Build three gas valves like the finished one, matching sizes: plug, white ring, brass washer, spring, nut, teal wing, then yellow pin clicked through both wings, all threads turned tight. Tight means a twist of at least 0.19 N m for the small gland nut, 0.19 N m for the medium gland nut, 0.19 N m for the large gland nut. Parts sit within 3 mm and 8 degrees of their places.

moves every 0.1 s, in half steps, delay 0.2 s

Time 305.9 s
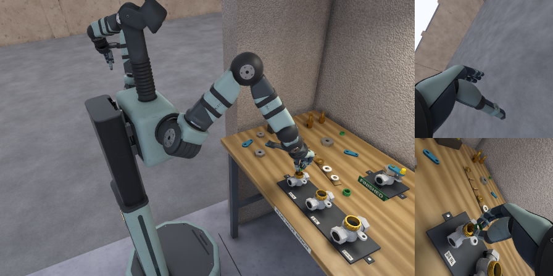C536 R576680440500600501578499562013t513527604i520553605m506552605r492536547e522574426 L362624601499600502523502403081t513510603i518411604m503411605r489410602e417556534

R498510500500474500500
R500506498502466500500
R500504498502464500500t500510497i499494498
R500506498500464500500
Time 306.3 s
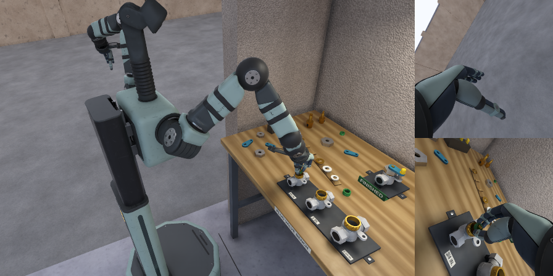C536 R576683440500600501564499576013t513527604i520553605m506552605r492536547e526577423 L362624601499600502523502403081t513510603i518411604m503411605r489410602e417556534

R500506500500468500500t500508498i500495499m499495498
R500502500500480500500t500503500i500499500m500498500
Rt500501500i500501500m500501500
Rt500500499
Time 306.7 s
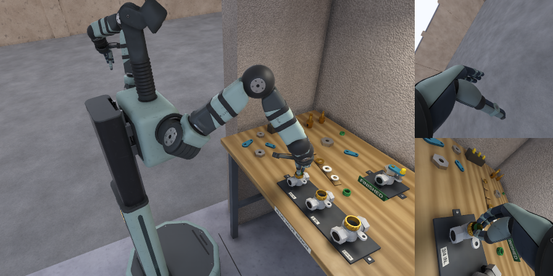C536 R576683440500600501549499587014t513526605i520552605m505552605r492536547e529580420 L362624601499600502523503403081t513510603i518411604m503411605r489410602e417556534

Rt500500499i500502500m500502500
Rt500499499m500502500
Rt500497500i500504500m500504500
Rt500494500i499506500m500508500r500499502
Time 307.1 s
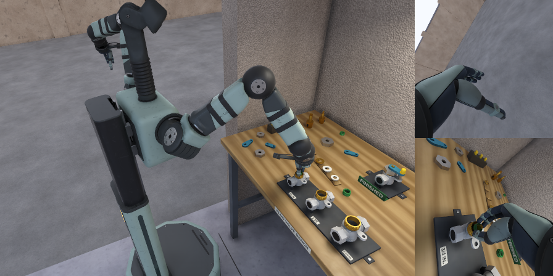C536 R576684440500600501549499587017t513525604i520554605m505553605r492536547e529580420 L362624601499600502523503403081t513510603i518411604m503411605r489410602e417556534

Rt500495500i499505500m500508500r500499504
Ri500502500m500504500r500500505
Rm500500501r500499505
Rm500499500r500499504
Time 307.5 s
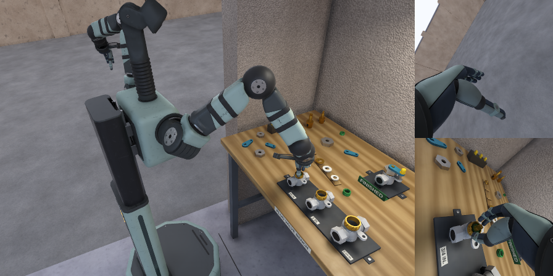C536 R576684440500600501549499587028t512520604i520560605m505561605r492535550e529580420 L362624601499600502523503403081t513510603i518411604m503411605r489410602e417556534

Rm500499500r500499504
hold
hold
hold
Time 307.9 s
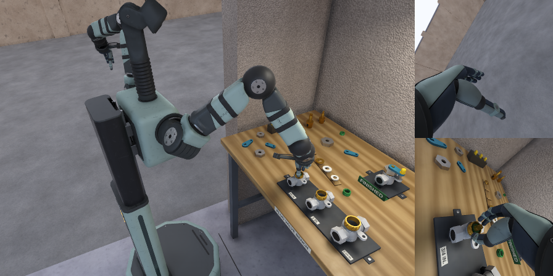C536 R576684440500600501549499587028t512519604i520559605m505560605r492534555e529580420 L362624601499600502523503403081t513510603i518411604m503411605r489410602e417556534

hold
R498498500
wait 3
R496470503
R494444513500496500500t500498500i500502500m500502500
R484448553500488500500t500494500i500506500m500506500
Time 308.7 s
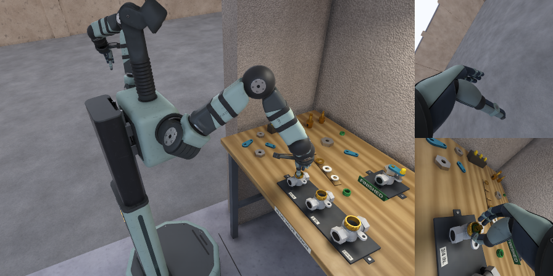C536 R576680441500600501549499587028t512519604i520559605m505560605r492534556e528579420 L363624601498600502523503403081t513510603i518411604m503411605r489410602e417557534

R476472593500480500500t500491500i500509500m500509500
R473494612500476500500i500508500
R472508616500476500500t500495500
R472516616500476498500
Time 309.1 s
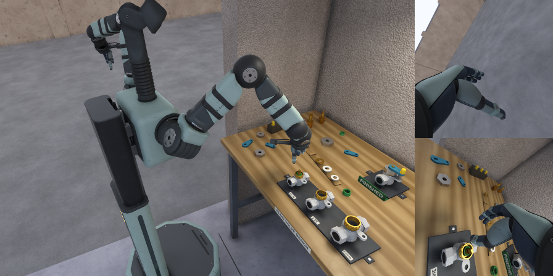C536 R571675460499600501535500594044t512511604i520568605m505568605r492534556e523575429 L362624601499600502523502403081t513510603i518411604m503411605r489410602e417556534

R471518612500474498500
R469520610500474500500
R471524612500476500500
R471526614500476500500
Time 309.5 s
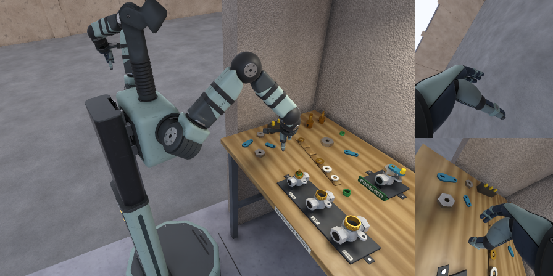C536 R565679482500600500520500598046t512510604i520569605m505569605r492534556e522579443 L362624601499600502523502403081t513510603i518411604m503411605r489410602e417556534

R473528612500476500500
R473530610500476498500
R473530610502476498500
R474530601502478500500
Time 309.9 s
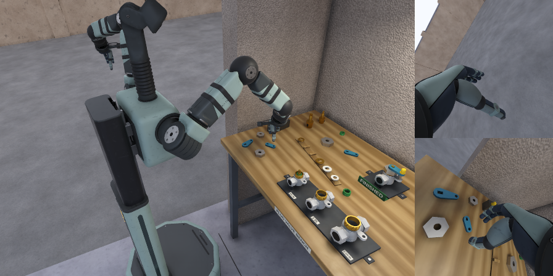C536 R559685506500600499502501600047t512510604i520569605m505569605r492534556e523587456 L362624601499600502523502403081t513510603i518411604m503411605r489410602e417556534

R477528587500480500500
R482524568500484500500
R487518547502490500500
R492518528502494500500
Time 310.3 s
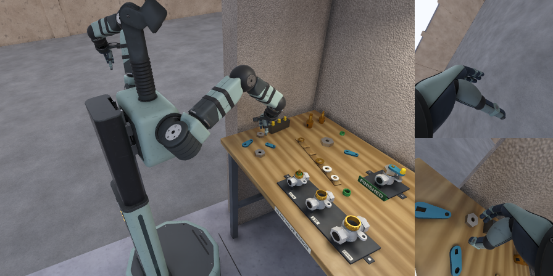C536 R554692526499600499487501599047t512510604i520569605m505569605r492534556e523598465 L362624601499600502523502403081t513510603i518411604m503411605r489410602e417556534

R496518515
R499510504
R500502498500500498500
R499498496
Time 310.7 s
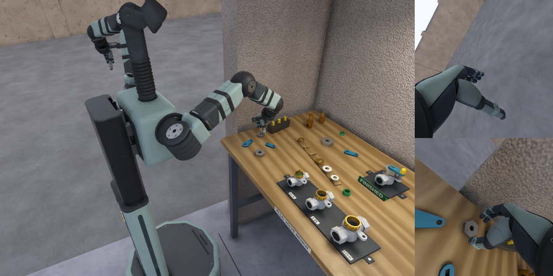C536 R553695531499600500484500599047t512510604i520569605m505569605r492534556e524603467 L362624601499600502523502403081t513510603i518411604m503411605r489410602e417556534

hold
hold
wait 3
R501498496
hold
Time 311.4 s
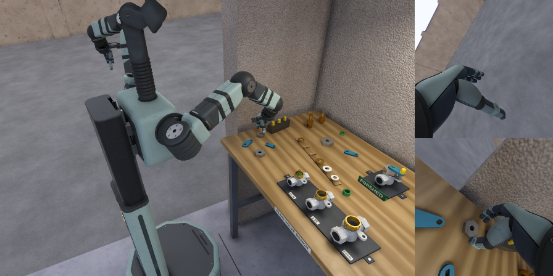C536 R553695530500600500484500599047t512510604i520569605m505569605r492534556e523603467 L362624601499600502523502403081t513510603i518411604m503411605r489410602e417556534

hold
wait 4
R491504497
R488510498
R490516500
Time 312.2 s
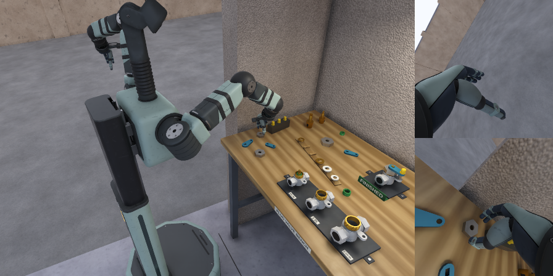C536 R552696530500600500484500599047t512510604i520569605m505569605r492534556e523603467 L362624601499600502523502403081t513510603i518411604m503411605r489410602e417556534

R494522499
R498522498
R500520498t500503500i500498500m500498500
R502512498t500506500i500495500m500495500
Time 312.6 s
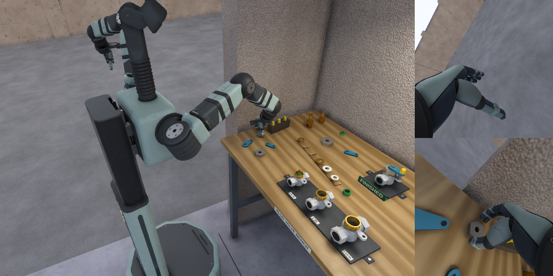C536 R551700530500600500484500599046t512510604i520569605m505569605r492534556e523606468 L362624601499600502523502403081t513510603i518411604m503411605r489410602e417556534

R499506496m500495500
Rt500505500i500495500m500495500
Rt500504500i500495500m500495500
Ri500495500m500495500
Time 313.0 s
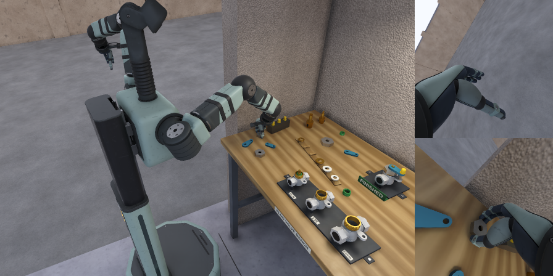C536 R551702530500600500484500599036t512515604i520564605m505564605r492534556e524607468 L362624601499600502523502403081t513510603i518411604m503411605r489410602e417556534

Rt500499500i499500500m500499500
Rt501507499i499498499m500497499r500500499
Rt501514498i499495499m500495498r500500497
R500496498t502518496i499492498m500493497
